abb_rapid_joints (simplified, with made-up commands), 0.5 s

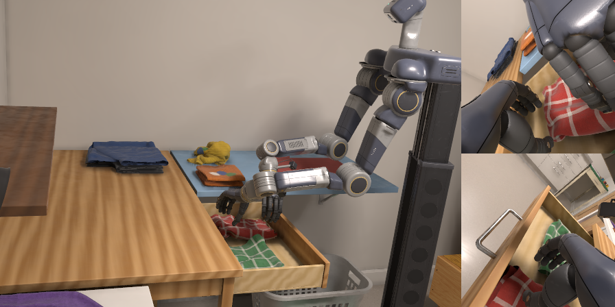R joints -27 33 -4 54 39 -75 -87, 440 121 803, 10 5 -99, -33 94 1, 50, tips 15 14 124, 21 79 125, 4 79 125, -13 80 122, -28 82 109. L joints 3 25 16 58 45 -68 -96, 578 168 803, 29 -11 -95, -44 87 -24, 50, tips 15 -15 124, 21 -79 125, 4 -80 125, -12 -80 122, -28 -82 109. Torso joints 653. Base. Camera 557 1829 1493, 2 -96 -27, -99 -5 9
T_ROB_R: MoveAbsJ [-27.4,32.7,-3.6,53.5,39.0,-75.2,-87.4], v10, fine, tool0;
T_ROB_R: g_MoveTo 50.3;
T_ROB_R: Set_thumb [14.9,14.0,124.4];
T_ROB_R: Set_index [20.7,79.4,124.9];
T_ROB_R: Set_middle [4.1,79.2,125.0];
T_ROB_R: Set_ring [-12.6,79.8,121.5];
T_ROB_R: Set_little [-27.9,81.6,109.4];
T_ROB_L: MoveAbsJ [2.9,25.5,15.6,58.5,44.8,-67.9,-95.8], v10, fine, tool0;
T_ROB_L: g_MoveTo 49.8;
T_ROB_L: Set_thumb [15.2,-14.6,124.3];
T_ROB_L: Set_index [20.9,-79.1,124.9];
T_ROB_L: Set_middle [4.1,-79.9,125.2];
T_ROB_L: Set_ring [-12.3,-79.9,121.6];
T_ROB_L: Set_little [-27.8,-81.7,109.3];
Set_torso [652.8];
Set_base [0.0,0.0,0.0];

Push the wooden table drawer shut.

T_ROB_R: MoveAbsJ [-27.3,33.8,-4.4,59.7,37.5,-80.9,-82.1], v80, fine, tool0;
T_ROB_R: g_MoveTo 50.7;
T_ROB_R: Set_thumb [14.8,13.9,124.2];
T_ROB_R: Set_middle [4.0,79.4,124.8];
T_ROB_R: Set_ring [-12.4,79.8,121.5];
T_ROB_R: Set_little [-28.6,80.8,109.7];
T_ROB_L: MoveAbsJ [1.9,25.6,14.0,66.8,39.9,-71.8,-86.9], v80, fine, tool0;
T_ROB_L: g_MoveTo 49.9;
T_ROB_L: Set_thumb [15.1,-14.7,124.4];
T_ROB_L: Set_index [20.9,-79.6,125.3];
T_ROB_L: Set_middle [4.1,-79.9,125.1];
T_ROB_L: Set_ring [-12.5,-79.4,121.9];
T_ROB_L: Set_little [-28.3,-81.0,109.7];
Set_base [0.1,0.0,0.0];
